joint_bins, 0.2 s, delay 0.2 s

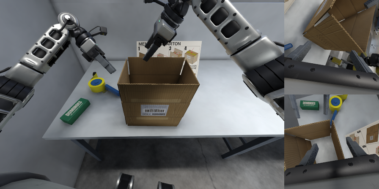R joints 85 6 -54 68 -95 91 -38, 523 66 321, 7 54 -84, 99 8 13, 80. L joints 63 45 -38 81 -70 104 -20, 467 207 254, -17 -68 -71, -79 -34 52, 110. Torso joints 385. Base. Head 10 46. Camera 119 14 490, 69 12 -72, 18 -98 0

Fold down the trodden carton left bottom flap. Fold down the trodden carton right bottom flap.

121 148 137 146 137 133 126 185 155 121 99 125 125 131 164 255 128 128 128 128 128 128
